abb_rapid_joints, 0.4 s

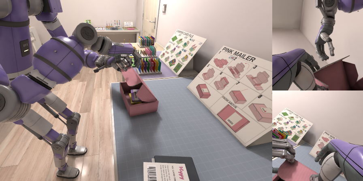R joints 54 32 -38 122 22 -67 36, 528 -49 986, 32 23 -92, 87 31 38, 35, tips 15 22 124, 21 72 125, 4 72 125, -13 73 121. L joints 22 24 -26 103 -9 16 24, 505 39 931, 79 -49 -37, -24 31 -92, 47, tips 15 -16 125, 21 -78 125, 4 -78 125, -13 -79 122. Torso joints 455. Base. Camera 551 -580 1214, 1 83 -56, 100 1 3
T_ROB_R: MoveAbsJ [54.0,31.8,-37.6,122.2,22.2,-67.1,35.5], vmax, fine, tool0;
T_ROB_R: g_MoveTo 35.3;
T_ROB_R: Set_thumb [14.9,21.9,124.4];
T_ROB_R: Set_index [21.1,72.2,125.4];
T_ROB_R: Set_middle [3.8,72.1,125.1];
T_ROB_R: Set_ring [-12.6,72.7,121.4];
T_ROB_L: MoveAbsJ [22.0,24.0,-25.7,103.4,-9.5,15.8,23.9], vmax, fine, tool0;
T_ROB_L: g_MoveTo 47.5;
T_ROB_L: Set_thumb [15.4,-15.7,125.0];
T_ROB_L: Set_index [20.8,-78.2,125.3];
T_ROB_L: Set_middle [4.1,-78.2,125.1];
T_ROB_L: Set_ring [-12.6,-79.0,121.6];
Set_torso [455.1];
Set_base [0.0,0.0,0.0];

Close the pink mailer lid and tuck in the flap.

T_ROB_R: MoveAbsJ [54.0,31.4,-37.9,122.2,21.5,-67.5,35.6], vmax, fine, tool0;
T_ROB_R: g_MoveTo 35.2;
T_ROB_R: Set_thumb [15.1,22.3,124.1];
T_ROB_L: MoveAbsJ [22.1,24.1,-25.8,103.2,-9.5,15.7,24.0], vmax, fine, tool0;
T_ROB_L: g_MoveTo 45.4;
T_ROB_L: Set_thumb [15.3,-16.7,124.0];
T_ROB_L: Set_index [21.3,-77.9,124.9];
T_ROB_L: Set_middle [4.4,-75.7,125.2];
T_ROB_L: Set_ring [-12.5,-79.1,121.4];
Set_base [-0.1,0.0,0.0];
